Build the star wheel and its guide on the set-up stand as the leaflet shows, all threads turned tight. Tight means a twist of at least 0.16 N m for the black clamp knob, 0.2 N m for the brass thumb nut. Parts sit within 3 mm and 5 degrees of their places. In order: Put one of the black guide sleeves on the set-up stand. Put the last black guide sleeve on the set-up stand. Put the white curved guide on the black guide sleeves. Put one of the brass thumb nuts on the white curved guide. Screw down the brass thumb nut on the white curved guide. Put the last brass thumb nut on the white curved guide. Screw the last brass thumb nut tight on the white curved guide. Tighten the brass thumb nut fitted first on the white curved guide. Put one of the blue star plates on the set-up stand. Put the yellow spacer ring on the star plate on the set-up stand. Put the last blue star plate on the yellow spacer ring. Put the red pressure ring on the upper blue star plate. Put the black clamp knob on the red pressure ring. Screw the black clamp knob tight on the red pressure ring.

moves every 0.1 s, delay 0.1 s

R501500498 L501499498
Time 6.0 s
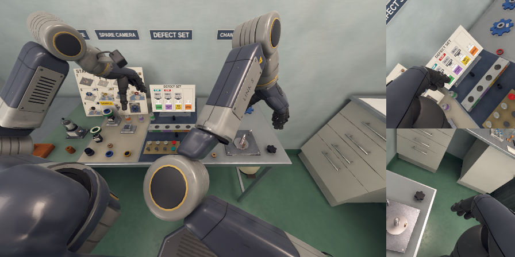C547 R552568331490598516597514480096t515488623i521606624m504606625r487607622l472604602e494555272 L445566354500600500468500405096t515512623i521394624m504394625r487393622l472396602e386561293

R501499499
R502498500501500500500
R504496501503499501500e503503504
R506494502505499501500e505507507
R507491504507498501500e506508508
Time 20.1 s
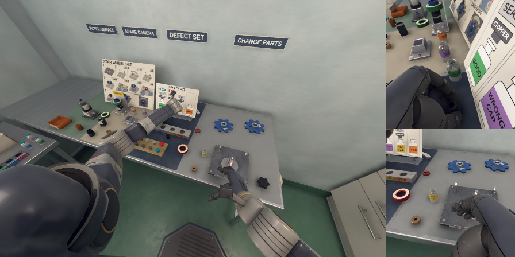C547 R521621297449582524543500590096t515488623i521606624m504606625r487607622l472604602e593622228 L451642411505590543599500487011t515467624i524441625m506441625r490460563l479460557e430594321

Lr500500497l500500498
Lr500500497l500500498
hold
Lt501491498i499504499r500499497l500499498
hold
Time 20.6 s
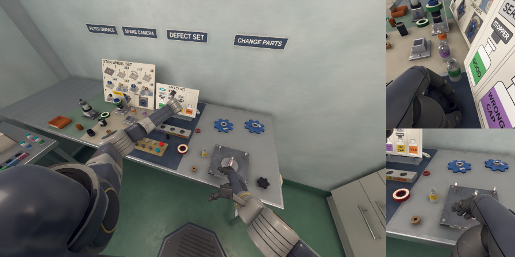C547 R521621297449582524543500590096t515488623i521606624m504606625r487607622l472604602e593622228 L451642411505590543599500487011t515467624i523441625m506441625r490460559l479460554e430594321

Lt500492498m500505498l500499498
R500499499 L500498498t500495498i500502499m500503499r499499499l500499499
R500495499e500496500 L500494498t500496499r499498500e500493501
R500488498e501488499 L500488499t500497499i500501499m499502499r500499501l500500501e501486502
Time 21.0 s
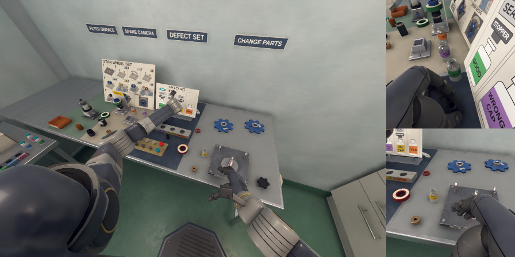C547 R521621297449583524543500590096t515488623i521606624m504606625r487607622l472604602e593622228 L451642411505590543599500487011t515468624i523441625m507441625r490459557l478459552e430594321

R500481498e500482499 L500480499t500495499m499503499r500500502l501501502e501480501
R500476499e496481501 L501475498t501492498i500502499m500504498r500500501e501478501
R500473499e493483502 L500472498t501490497i499504499m500505498r500499499l501500500e501477501
R500476499e497481501 L500476499m500506498l500499499e501478501
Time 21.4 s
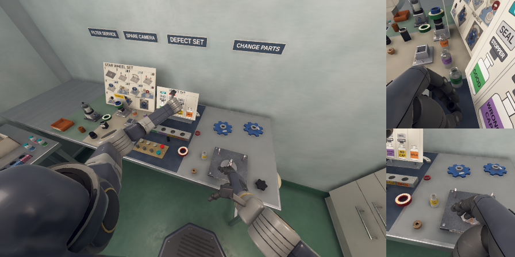C547 R521620297449582524543500590096t515488623i521606624m504606625r487607622l472604602e592623228 L451641411505590543599500488012t515468624i524441625m506441625r490458559l479459553e429594321

R500479499e500479500 L500479499r500499498l500499498e502479501
R500480499e501479499 L501480499e502479501
R500479499e500480499 L501478499t500492498e501479501
R500479498e501479499 L500478499e501479501
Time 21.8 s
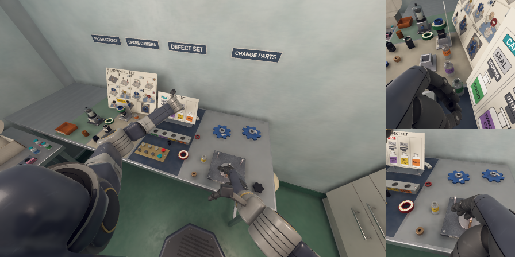C547 R521619297449583524543500590096t515488623i521606624m504606625r487607622l472604602e591623228 L451640410505590543599500488011t516467624i524441625m506441626r490457557l478458551e429593321

R500483498e506476498 L500482499t500493498m500505497e502480500
R500490499e508479498 L500489499t500494498i500503499m500504498e502485500
hold
hold
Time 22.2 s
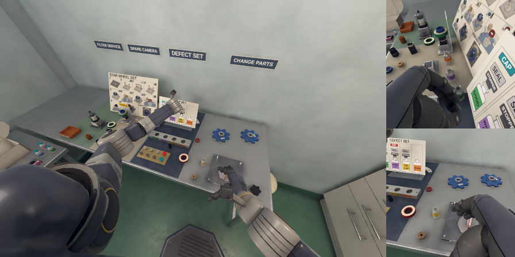C547 R521621297449582524543500590096t515488623i521606624m504606625r487607622l472604602e593622228 L451641411505590543599500487011t515468624i524442625m506441625r490457557l478458551e430594322

Lt500491498m500505498
Lt501490497i499503499
Lt501489497m499506497
R500499498 L500493498t501490497
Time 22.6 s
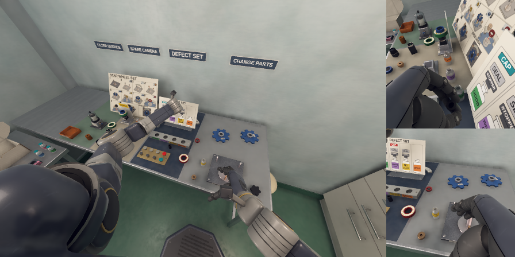C547 R521621297449583524543500590096t515488623i521606624m504606625r487607622l472604602e593622227 L451642411505590543599500487011t515467624i524442625m507441625r490457557l478458551e430594321

L501483497500501500500t500491498
L508473492500506500500
L521469482500515500500
L533474472500523500500m500505498r500499499e479501490
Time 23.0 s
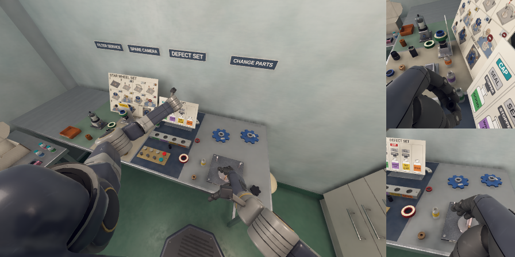C547 R521621296449582524543500590096t515488623i521606624m504606625r487607622l472604602e593622227 L452635409507590543599500484011t515467624i524442625m505442625r490457557l478458551e427593321

L541488465500529500500t500493498m501504499e479505486
L546500462500532500500t500494498i500502499e482509484
L548504462500533500500t500495499i500502500r500501500e486510485
L548504463500533500500t500496499i500501500m500504498r500501501l500500501e488507487
